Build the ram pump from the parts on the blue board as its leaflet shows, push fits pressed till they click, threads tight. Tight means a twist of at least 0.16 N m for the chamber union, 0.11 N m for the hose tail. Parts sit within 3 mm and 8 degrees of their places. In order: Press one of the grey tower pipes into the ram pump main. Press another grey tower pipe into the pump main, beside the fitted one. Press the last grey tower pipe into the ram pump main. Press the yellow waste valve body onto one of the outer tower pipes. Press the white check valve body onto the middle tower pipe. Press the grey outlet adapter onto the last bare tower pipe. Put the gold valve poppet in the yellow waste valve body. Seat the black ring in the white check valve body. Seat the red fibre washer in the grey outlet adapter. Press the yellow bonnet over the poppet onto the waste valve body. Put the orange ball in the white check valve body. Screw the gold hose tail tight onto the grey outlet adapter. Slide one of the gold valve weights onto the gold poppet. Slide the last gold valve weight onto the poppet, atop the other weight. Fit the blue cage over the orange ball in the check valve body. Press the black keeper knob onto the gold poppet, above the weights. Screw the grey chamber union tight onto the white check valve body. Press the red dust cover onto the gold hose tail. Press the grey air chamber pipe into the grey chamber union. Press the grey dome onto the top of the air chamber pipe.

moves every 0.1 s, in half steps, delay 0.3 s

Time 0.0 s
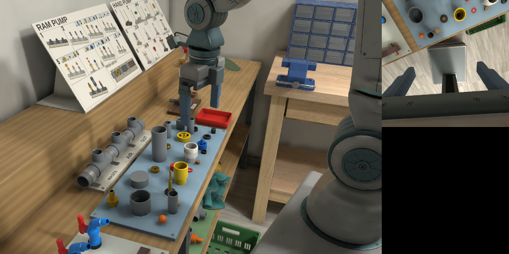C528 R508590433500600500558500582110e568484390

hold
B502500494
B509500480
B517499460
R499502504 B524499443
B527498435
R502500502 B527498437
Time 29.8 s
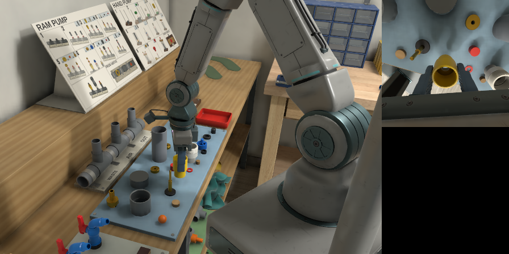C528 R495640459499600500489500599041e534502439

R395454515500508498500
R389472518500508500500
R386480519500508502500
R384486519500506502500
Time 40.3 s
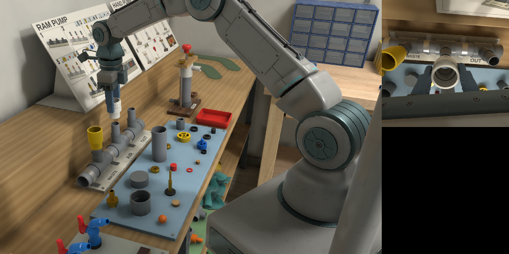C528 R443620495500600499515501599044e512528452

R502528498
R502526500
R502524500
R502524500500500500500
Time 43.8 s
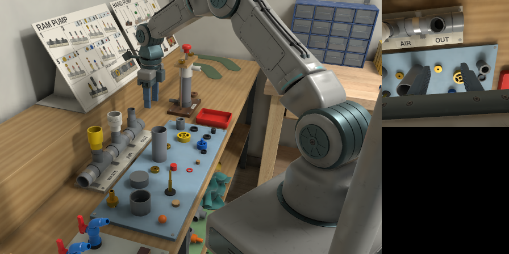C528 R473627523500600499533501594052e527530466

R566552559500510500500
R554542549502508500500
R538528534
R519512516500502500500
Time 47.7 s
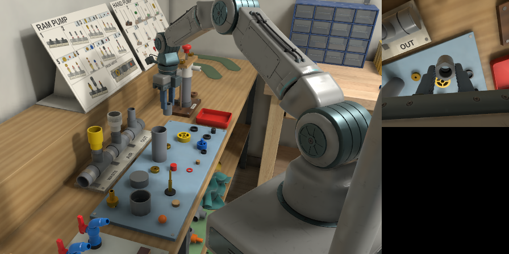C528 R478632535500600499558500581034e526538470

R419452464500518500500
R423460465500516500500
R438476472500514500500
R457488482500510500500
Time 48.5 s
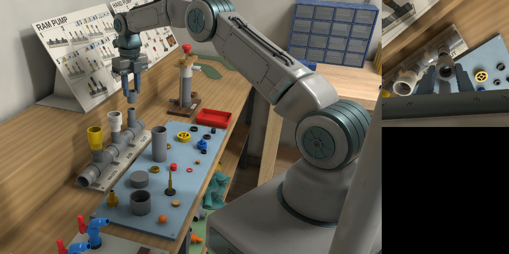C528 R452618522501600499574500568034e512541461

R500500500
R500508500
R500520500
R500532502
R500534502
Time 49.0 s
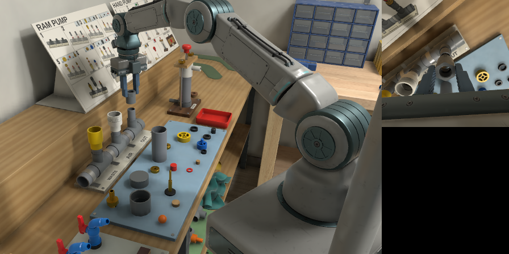C528 R452618522501600499574500568034e512541461

R500532500
R500528500
R500526498
R500524500
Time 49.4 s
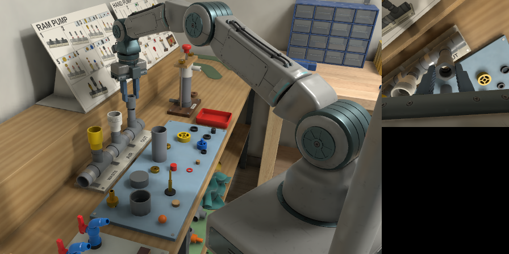C528 R452624523501600499574500568034e511544462

R500524500
R500524500
R500526500
R500536500
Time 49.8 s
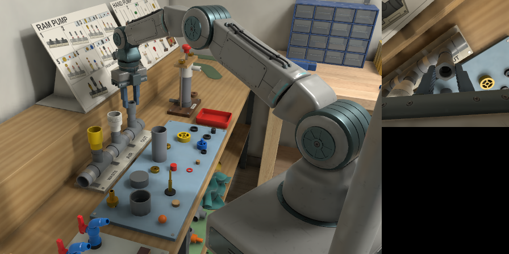C528 R452630523501600500574500568034e511546463

R500538500
hold
R500538500
hold
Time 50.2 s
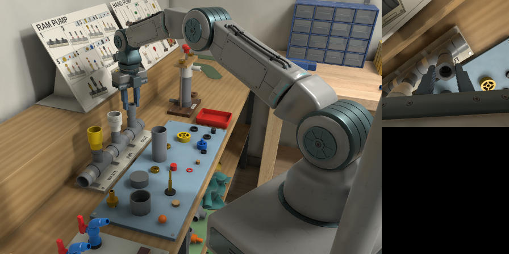C528 R452630523500600500574500568034e511547463

hold
R500522500
R500506500
R500500498
R500494498
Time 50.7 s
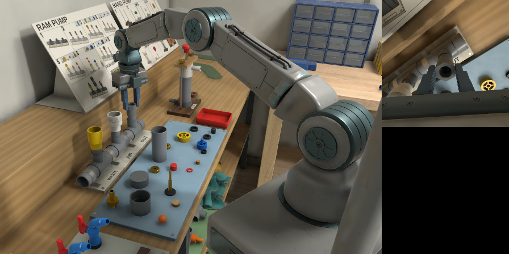C528 R452630523500600500574500567034e511546463

hold
hold
R500494500498498500515
hold
hold
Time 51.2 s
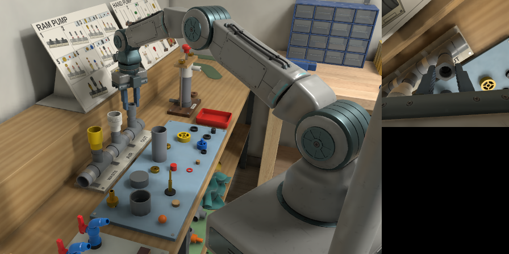C528 R452630523500600500574500567034e511545462

R500500500500500500500
R500496498
R503478493
R510460481500500500497
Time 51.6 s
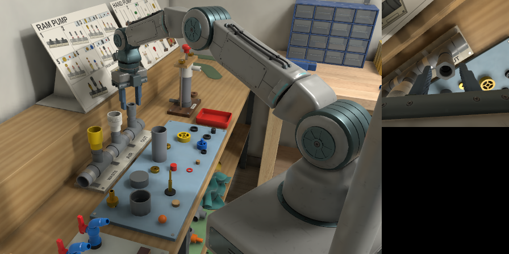C528 R452630523500600499573500568049e511546463

R523454453
R537464424
R547484403500500500492
R550502398500500500483
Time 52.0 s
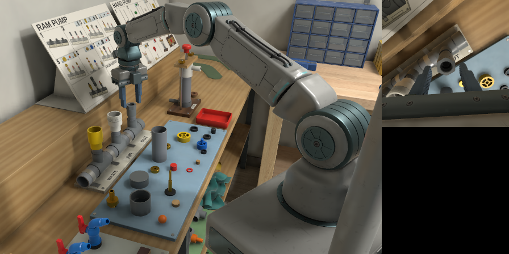C528 R453624520500600500573500568046e513537460

R552516398e533426455
R550522398498500498493
R550524399
R548524397498500500500
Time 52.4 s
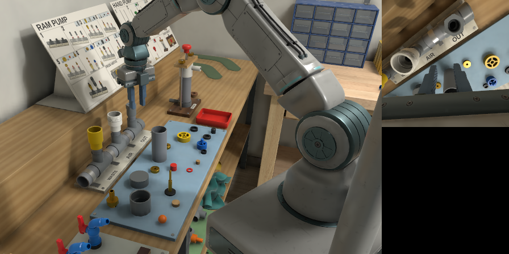C528 R462622501499600500573500568029e520517449

R550524398
R550522398
R550522399
R550524399
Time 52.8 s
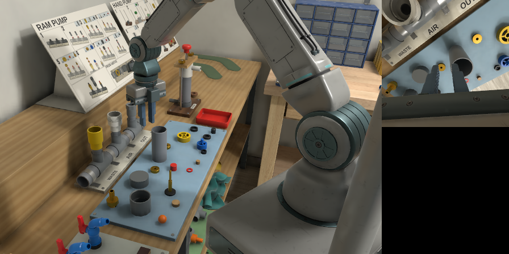C528 R473627481500600500574500568022e525507440

R549524401
R546522407
R537516426
R527512446
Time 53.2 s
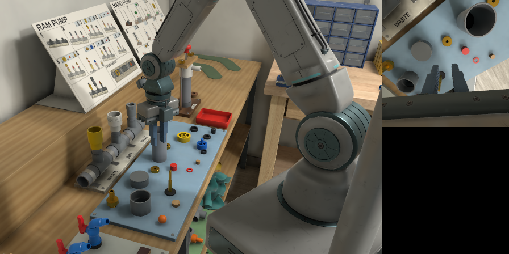C528 R483631460500600500574500568022e527501431

R513506472
hold
hold
hold
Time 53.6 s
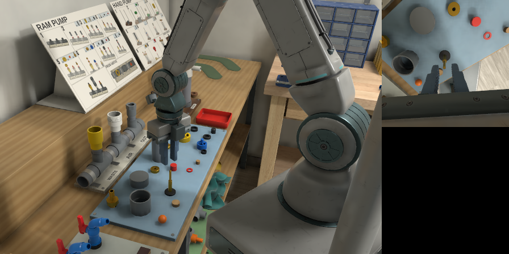C528 R490634446500600500574500568022e528499426

hold
R500516500
R500534500
R500546500
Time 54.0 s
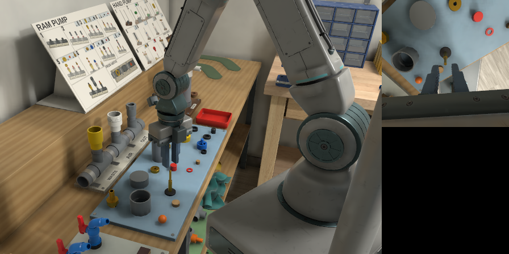C528 R490635446500600499574500568022e528499426

R500546500
R500538500
R500528500
R500514500
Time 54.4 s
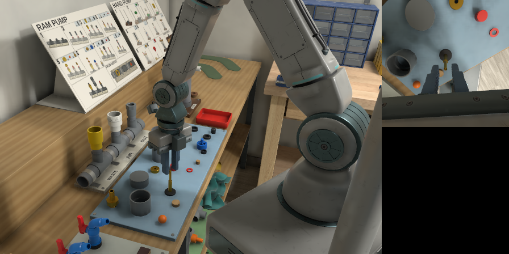C528 R490642446500600499574500568022e522503429

hold
hold
R500500500500500500478
hold
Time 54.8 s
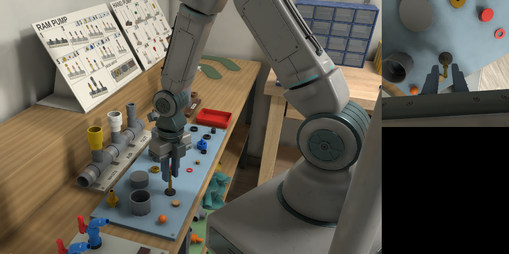C528 R490646446500600499574500568022e520506431

hold
hold
hold
hold
R498476502
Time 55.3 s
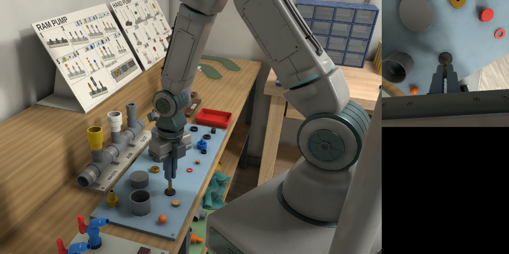C528 R490646446500600499574500568004e520506431

R493452503500498500500
R476426510500494500500
R458416518500492500500
R438414527500492500500
R425422531500492500500
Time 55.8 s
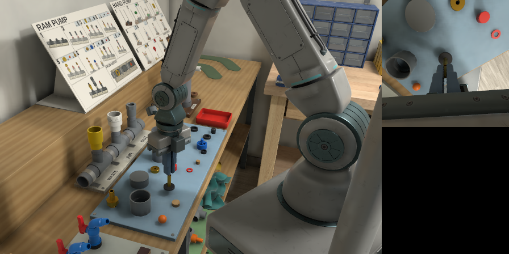C528 R488638447500600499572500569004e525501428

R414432533500492500500
R410440536500490500500
R409442538500490500500
R407444537500490500500
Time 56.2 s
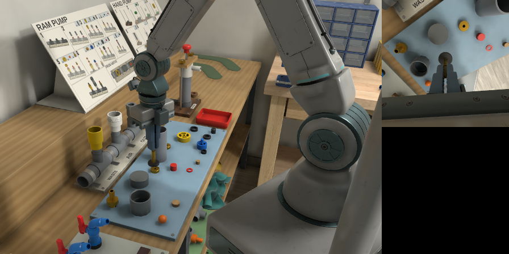C528 R474622452500600499568500573004e527499425

R407444537500492500500
R407446537500492502500
R407450537502492502500
R412462536502492500500
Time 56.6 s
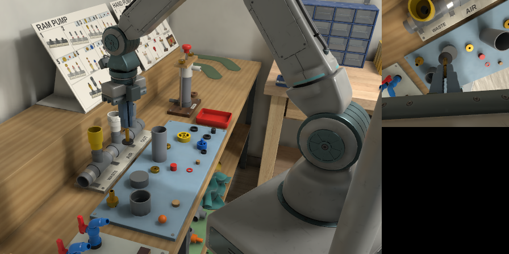C528 R455610460501600499563500577004e521503428

R430486527500494500500
R454508518500496500500
R480512508
hold
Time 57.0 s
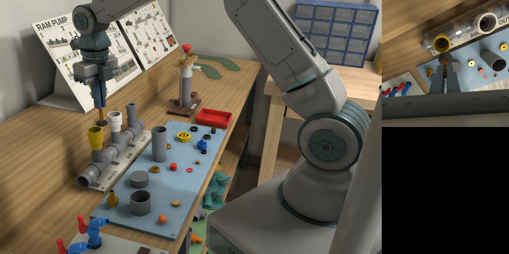C528 R437603466501600499559500581004e512512432

R500500500
hold
hold
R500516502
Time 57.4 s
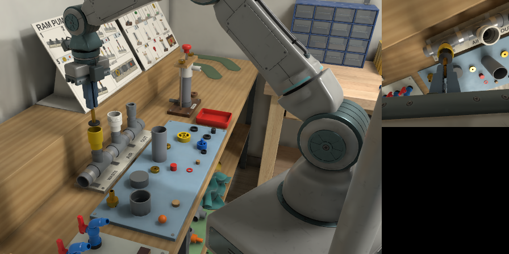C528 R435604468501600500558500581004e510515433

R499530504
R499538504
R500534502
R500532498
R500530500
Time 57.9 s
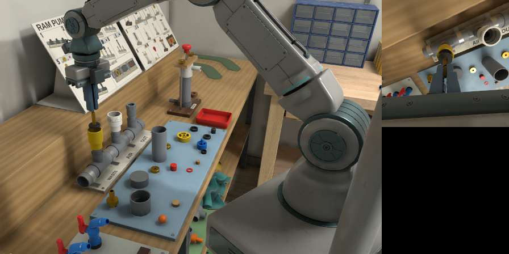C528 R434608468501600499558500581004e509517434

R500530500
R500526500
R500516500
R500506500
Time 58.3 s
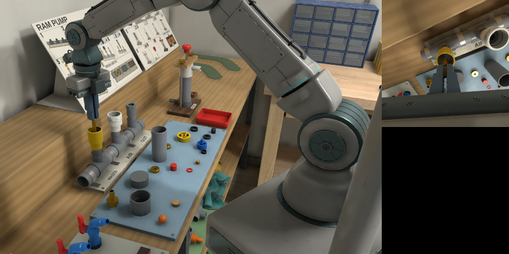C528 R434615468501600499558500581004e507519435

hold
hold
R500502500500498500516
hold
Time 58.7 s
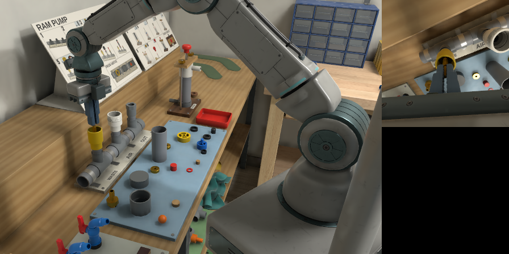C528 R434618468500600499558500581004e506520435

hold
hold
hold
hold
hold
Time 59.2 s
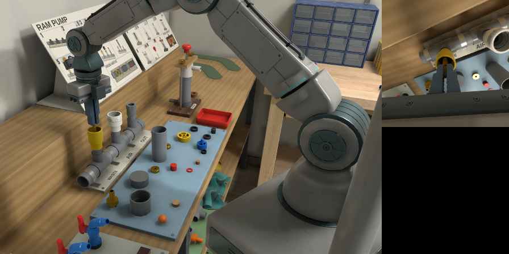C528 R434618468500600499558500582004e506520436

hold
R502486500
R500464500
R513446509500498502500
R533440520500494500500
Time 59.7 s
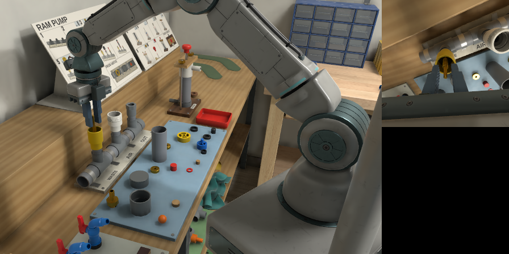C528 R434618468500600499558500582020e507520435

R558458537500488500500
R576492549500484500500
R587524557500482500507
R588540560500482500500
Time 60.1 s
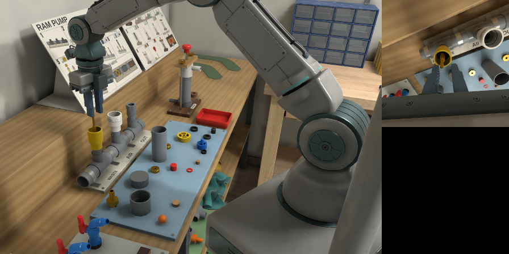C528 R438607471500600500555500583020e513513435

R588544560500480500506
R588544560500480500500
R587544557500482498507
R587546557500482498500
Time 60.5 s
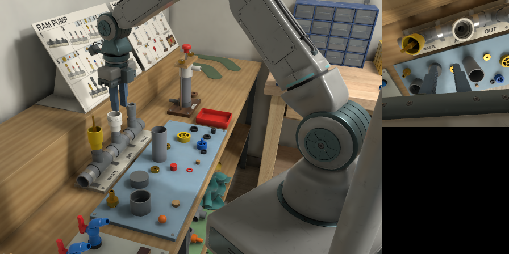C528 R455612482500600500544501590033e522510442

R587546557500482500505
R589546558500482500500
R587544557500482500500
R587546557500480500500
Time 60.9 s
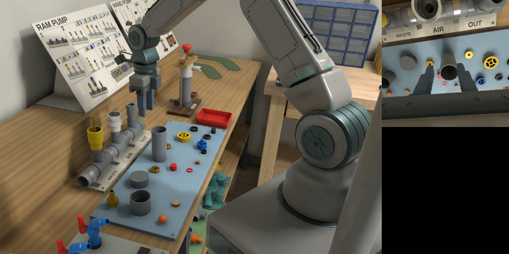C528 R473621494500600500532500595045e529511450

R586546559500480500500
R589546558500482500500
R585546555500482500500
R585546557500482500500
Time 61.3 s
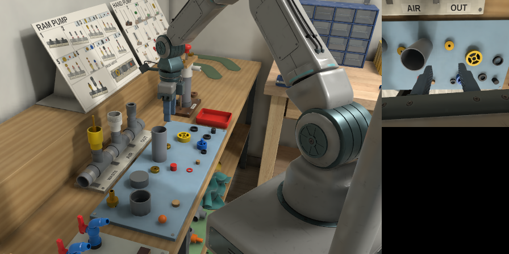C528 R491631506500600499519501598045e538515459

R583550556500482500500
R580556552500482500500
R564556541502484498500
R540550526502490498500
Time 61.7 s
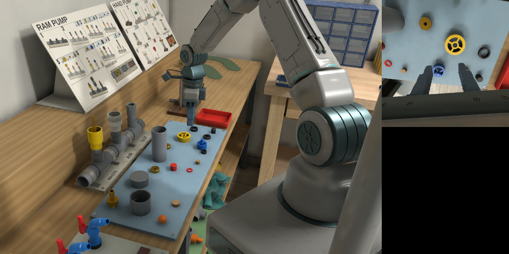C528 R508640518500600499506501600045e547521468

R518534514502494500500
R507518505
R502504500
hold
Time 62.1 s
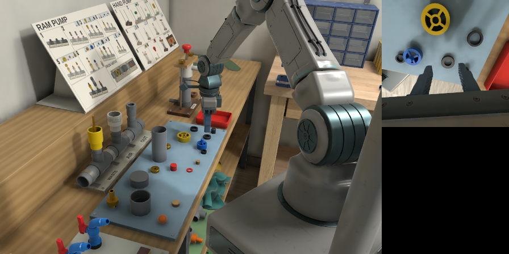C528 R519651525500600499496501600045e551528474

hold
R498516500
R496532501
R496536501
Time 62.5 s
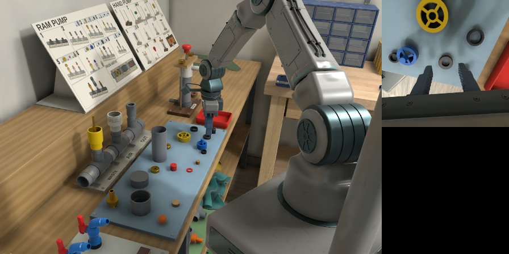C528 R519652525500600500496500600045e551528475

R498524502
R500512500
R500504500
hold
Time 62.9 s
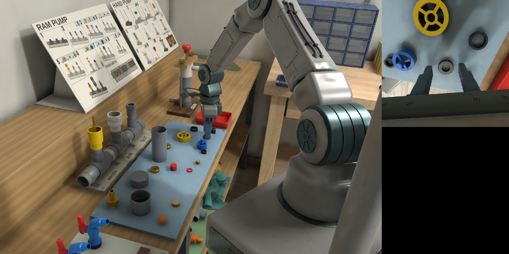C528 R519658525500600500496500600045e550532477

R502500500500500500460
R500500500500500500460
R500500500500500500460
hold
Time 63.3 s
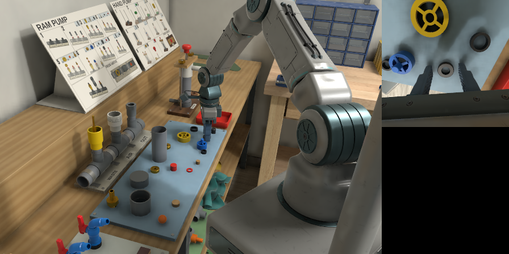C528 R519659525500600500496500600045e550533477

hold
hold
R493476497
R479454492
R451436480500502500500
